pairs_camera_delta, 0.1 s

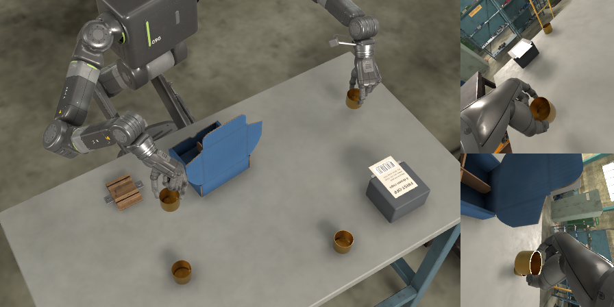R -164 112 1710, -2 92 39, 100 4 -4, 33, tips 14 13 124, 15 76 125, 6 45 63, -10 43 56, -22 42 51. L 409 -190 2033, -8 59 80, -26 -79 55, 33, tips 15 -13 124, 15 -77 125, 7 -45 63, -10 -42 56, -22 -42 51. Base. Camera 1634, -1 -58 -81

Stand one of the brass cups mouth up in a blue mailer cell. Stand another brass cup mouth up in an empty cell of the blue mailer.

R: position x=-29 y=-28 z=+11 rotation rx=+0.4 ry=+0.1 rz=+0.3 grip=-15 thumb thumb_x=+0 thumb_y=+15 thumb_z=-2 index index_x=+2 index_y=-16 index_z=-3 middle middle_x=+0 middle_y=-1 middle_z=+0 ring ring_x=+0 ring_y=+0 ring_z=+0 little little_x=+1 little_y=-1 little_z=+1 | L: position x=-51 y=+9 z=-16 rotation rx=+0.8 ry=+1.9 rz=+1.8 grip=-15 thumb thumb_x=+1 thumb_y=-16 thumb_z=-2 index index_x=+1 index_y=+15 index_z=-3 middle middle_x=+0 middle_y=+0 middle_z=+0 ring ring_x=+0 ring_y=+0 ring_z=+0 little little_x=+1 little_y=+0 little_z=+1 | base forward=+0 left=+0 turn_left=+0.0
